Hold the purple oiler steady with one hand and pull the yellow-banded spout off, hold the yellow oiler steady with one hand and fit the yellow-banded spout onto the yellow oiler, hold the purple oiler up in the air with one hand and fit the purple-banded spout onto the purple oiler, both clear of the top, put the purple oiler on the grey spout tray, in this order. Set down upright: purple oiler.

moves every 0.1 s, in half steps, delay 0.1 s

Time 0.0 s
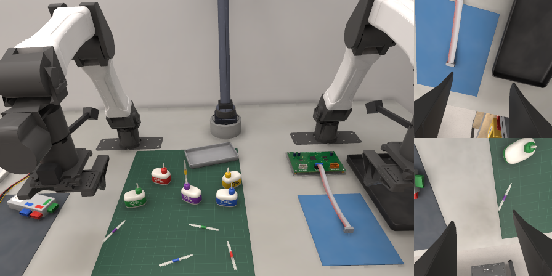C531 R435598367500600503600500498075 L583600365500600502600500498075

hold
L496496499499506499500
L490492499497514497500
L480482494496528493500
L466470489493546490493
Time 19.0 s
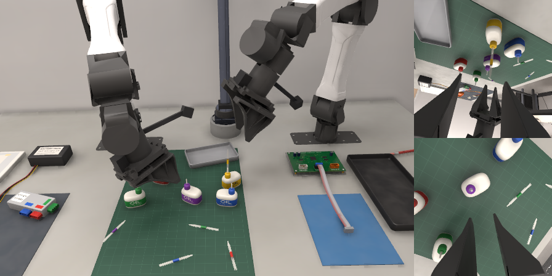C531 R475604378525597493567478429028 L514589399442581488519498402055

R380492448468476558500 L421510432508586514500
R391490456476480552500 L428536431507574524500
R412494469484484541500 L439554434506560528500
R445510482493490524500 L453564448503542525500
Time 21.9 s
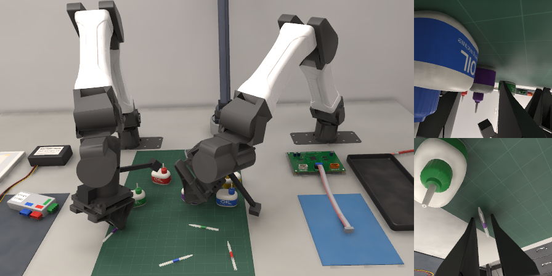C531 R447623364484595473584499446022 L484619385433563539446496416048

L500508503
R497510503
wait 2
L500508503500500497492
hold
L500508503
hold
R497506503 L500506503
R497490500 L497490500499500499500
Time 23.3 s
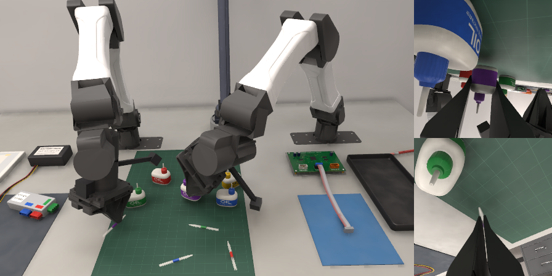C531 R450616364488596474584496446003 L485612384432564537449495414029

R603450501511508458500 L559424474494466506500
R619454506517510452500 L582434472493456507500
R620454510523510452500 L592444476494452508500
R617450515525510452500 L593458483496454510500
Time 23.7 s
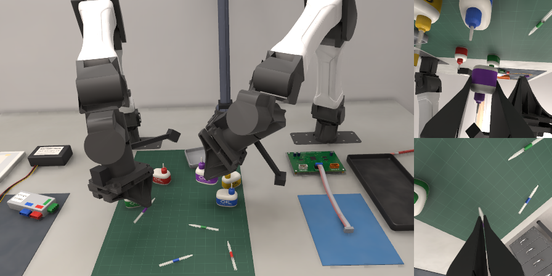C531 R472606365516597483576477439003 L499599378422561514474489404029

R616444520528512452500 L590466489496456510500
R612436524532512453500 L582476494496460510500
R608432525535512456500 L572482499497464511500
R603428530540510458500 L559488500497470511500
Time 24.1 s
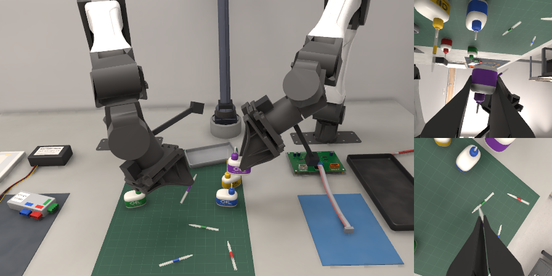C531 R494594369546589500561468428003 L515593377417555490502486401029

R600424535544510459500 L547492501497476508500
R595418538548508460500 L531494503497484506500
R591414540551508463500 L520496503499490504500
R578418535551506466500 L510498501
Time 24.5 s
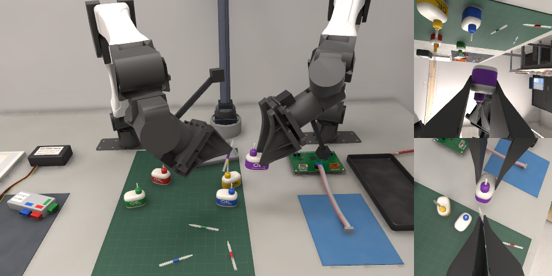C531 R513578376569569522549478416003 L522592377417552479515485402029

R564428530548504472500
R550446521541502479500 L503498500
R537464514533502484500
R520490506520500491500
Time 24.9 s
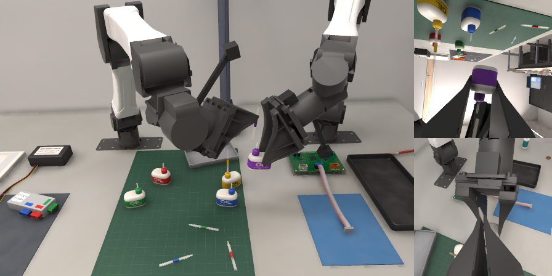C531 R523567381579549537545495411003 L523592377417551478516485402029

R506508500
R500514497
R501506501501500499500
hold
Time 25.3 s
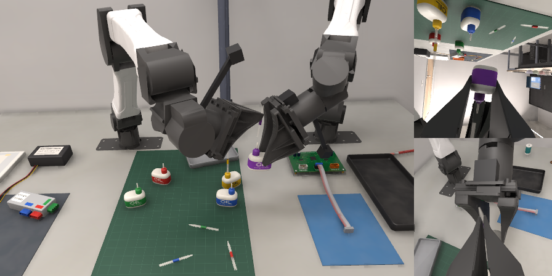C531 R524568381579547539545497411003 L523592377417551479516485402029

hold
R499506499
R500508497
R500510497
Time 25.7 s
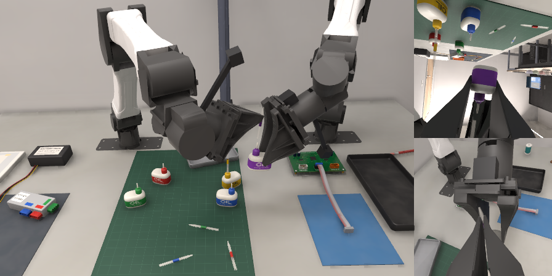C531 R523569380580547539545498411003 L523592377417551479516485402029

R499512496
R499514496
R500516497
hold
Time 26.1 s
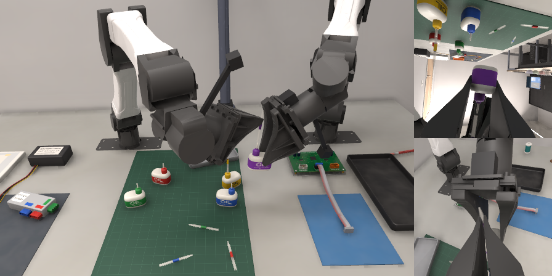C531 R523570380580547539545497411003 L523592377417551478516485402029

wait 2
R500506497
R499508496
R499508496500500500500
hold
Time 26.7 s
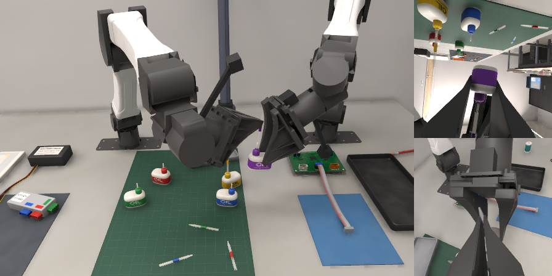C531 R523571380580547538545497411003 L523592377417551479516485402029

R500506497
hold
R500506497
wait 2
R499514496 L500496500499500501500
R497520494 L499492499497500503500
R497526494 L497490497
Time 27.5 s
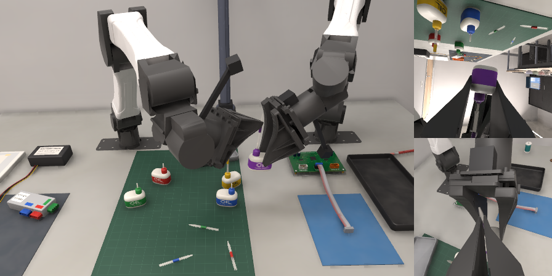C531 R523572380580546539545496411003 L523592377417552478516485402029

R494534494500502506500 L494482497494502506500
R490554490501502516500 L487460490486506511500
R483578486499502527500 L476434484479510518500
R479600484499502535500 L469410480470512524500
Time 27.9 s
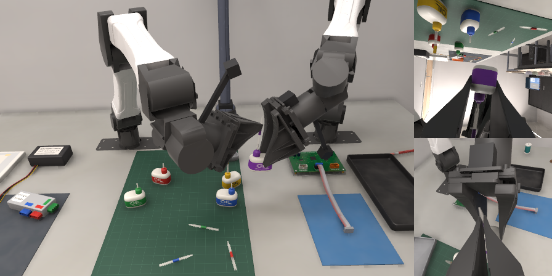C531 R523574379580546539545496411003 L523592377417551478516484403029

R473624482497502545500 L460386477465514530500
R463648480497502554500 L456362476456518535500
R456668479497502562500 L452340475448520541500
R456668479497504562500 L450338476448522541500
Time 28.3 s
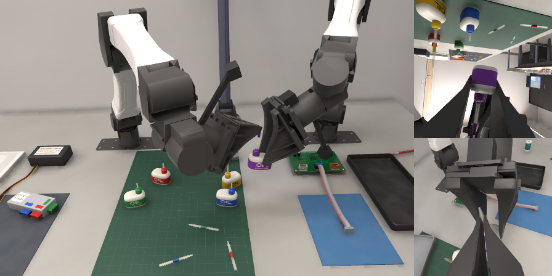C531 R523575379579548538545496411003 L522591377416550478516483403029

hold
L450338479
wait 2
R466634483499502549500 L460370477460516534500
R477602486500502537500 L469404480469512525500
R486570489503502525500 L476434487480510517500
R493538493504502513500 L487462493490504510500
R497504497503500500500 L499492501500500500500
R500478503504500490500 L510518507507496493500
R501474504506500489500 L513522507508496492500
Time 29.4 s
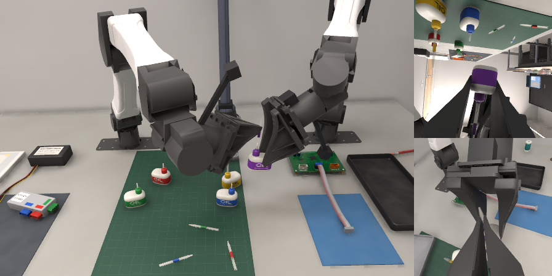C531 R523574380580546538546495411003 L523592377417551478516484402029

R501474501 L513522507
hold
hold
R500488500501500496500 L506508500503498497500
R499500499500502500515 L503498497500500500500
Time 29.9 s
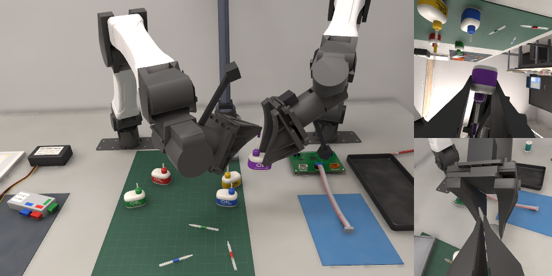C531 R523574380580545539545496411003 L523593377417551478516485402029

R499500499 L500496497
R499502499501500501500 L499496499500500500500
hold
R499498499 L503496497
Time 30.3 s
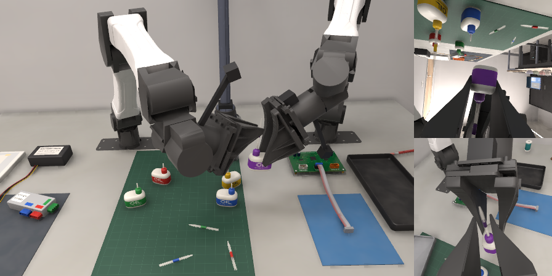C531 R523574380580546539545497411018 L523592377417551479515485402029

R493488496500502497500 L507492501499502499500
R484478490499502496500 L513486513497506497500
R469468480496504496500 L525476528499512496500
R453464470493506499517 L534470545500520494500
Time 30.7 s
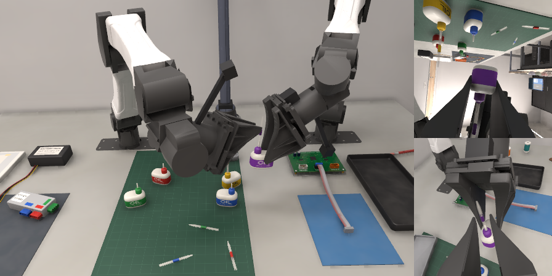C531 R520571378581545537544495410018 L526591380417553482511485402029

R433472453490512501500 L521470572501534493500
R418484441487518504532 L502476598501546493500
R409500438484522507500 L479494609503552492500
R408508442484522510500 L458510610504554490500
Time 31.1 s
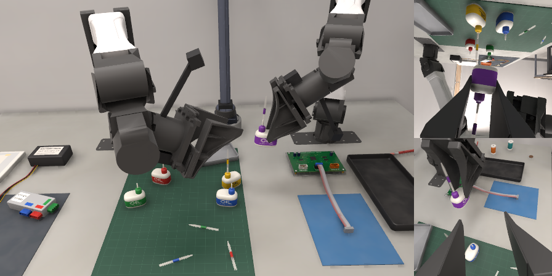C531 R507568369583548527536490407055 L528587394418557502488486402029

R415504452486518508500 L446520605504556490500
R425502462487516507500 L442526598503554492500
R443498475492512506500 L434534586501550493500
R463500486496508504500 L424544574501546493500
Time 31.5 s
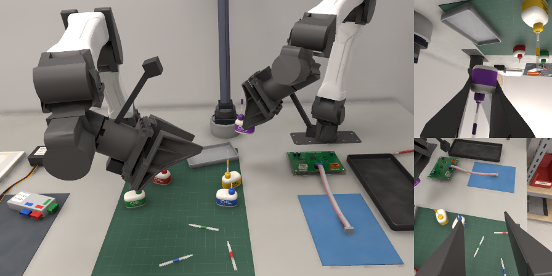C531 R490569359583555511524484404055 L515593417430562536448491415029

R480500494 L417552555501536496500
L415560543501528496500
L431566533501518496500
L455568525501512496500
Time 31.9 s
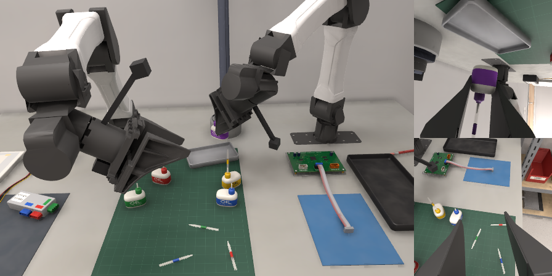C531 R488570358582556510522483404055 L501602425440564549433494426029

L477554517
L492538508
L497522503
hold
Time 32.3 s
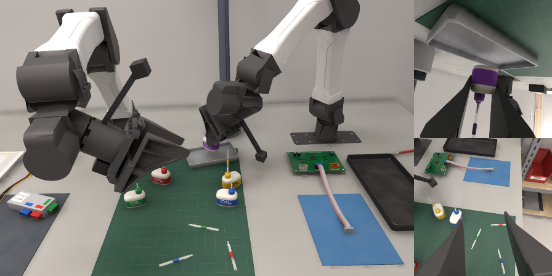C531 R488570358583556510522483404055 L497611428443564551430494429029

L501506501
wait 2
L501506501500502500500
L499510501
L499514504
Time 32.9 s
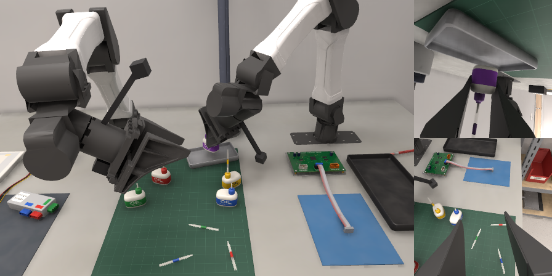C531 R488570358583556510522483404055 L497612427443564551430494429029

L499518501
L500522503501500501500
L500526503501502501500
L501526504
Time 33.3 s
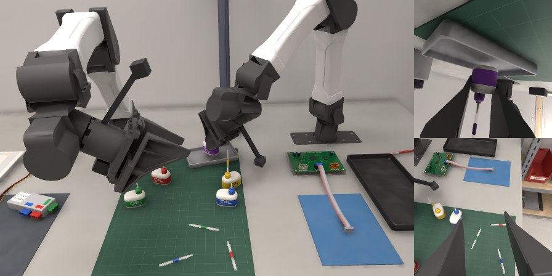C531 R488570358583556510522483404055 L496615428442563551430494429029

L500522503
L500514503
L500510503
L501510501501500499500
